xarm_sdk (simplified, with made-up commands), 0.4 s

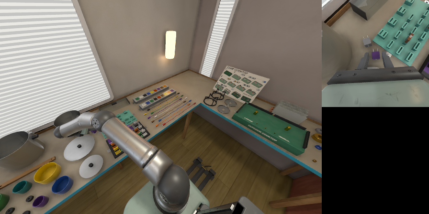R 742 198 62, 43 -48 -76, -75 -66 0, 38. Base. Camera -4 97 772, 56 -47 -68, -65 -76 0
arm.set_servo_cartesian([742.4, 197.7, 61.6, -179.7, -40.1, -48.9])
arm.set_gripper_position(297)
base.move(0.0, 0.0, 0.0)

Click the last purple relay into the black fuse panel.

arm.set_servo_cartesian([741.6, 198.0, 28.2, -179.7, -40.1, -48.4])
